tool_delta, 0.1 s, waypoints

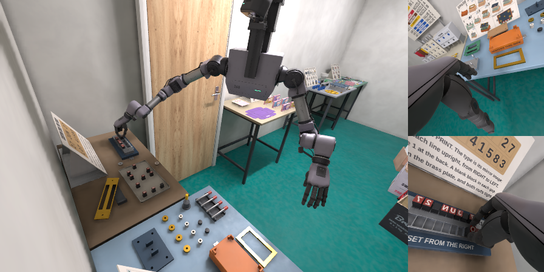R -515 726 1159, -1 100 -1, -93 -1 -36, 3, tips 15 34 125, 21 59 126, 5 45 63, -12 43 55, -28 40 51. L 484 596 587, 0 100 0, 38 0 92, 96, tips 15 12 123, 26 -105 124, 5 -106 125, -16 -106 122, -40 -102 103. Base. Camera 795, 4 51 86, 100 -8 0

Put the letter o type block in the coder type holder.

R500500501500500499497t503512497i499489496m500500500r500499501l500499501 L500500500 B499500500
